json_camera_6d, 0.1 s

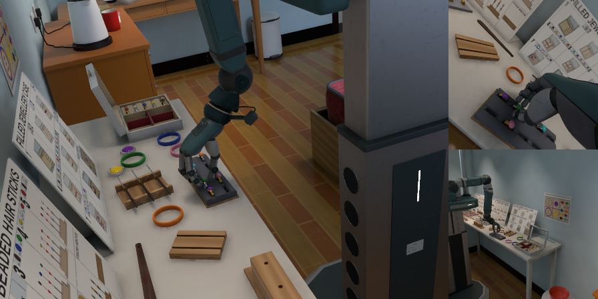R -46 63 1112, 14 87 47, -92 29 -26, 16, tips 15 31 124, 24 62 125, 6 63 125. Base. Camera 615, -14 -87 -47
{"arm": {"position": [-0.046, 0.063, 1.112], "rotation": [0.361, 0.399, -0.843, -0.922, 0.289, -0.258], "gripper": 0.016, "thumb": [0.015, 0.031, 0.124], "index": [0.024, 0.062, 0.125], "middle": [0.006, 0.063, 0.125]}, "base": [0.000, 0.000, 0.000]}

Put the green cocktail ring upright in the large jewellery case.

{"arm": {"position": [-0.045, 0.066, 1.114], "rotation": [0.362, 0.398, -0.843, -0.922, 0.289, -0.259], "gripper": 0.016, "thumb": [0.015, 0.031, 0.124], "index": [0.024, 0.061, 0.125], "middle": [0.006, 0.062, 0.125]}, "base": [0.000, 0.000, 0.000]}
